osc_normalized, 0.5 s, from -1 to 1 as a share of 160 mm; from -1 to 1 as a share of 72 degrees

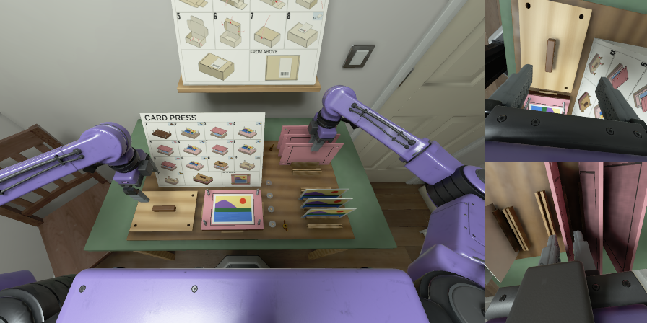R 550 -271 150, 0 0 -100, 100 1 0, 24. L 375 299 177, 0 0 -100, 100 0 0, 94. Base. Head 0 57. Camera 120 0 704, 54 0 -84, 0 -100 0

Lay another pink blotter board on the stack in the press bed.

[0.001, -0.003, 0.002, 0.000, 0.000, 0.000, 0.99, 0.000, 0.000, 0.000, 0.000, 0.000, 0.000, -1.00, 0.000, 0.000, 0.000, 0.000, 0.000]
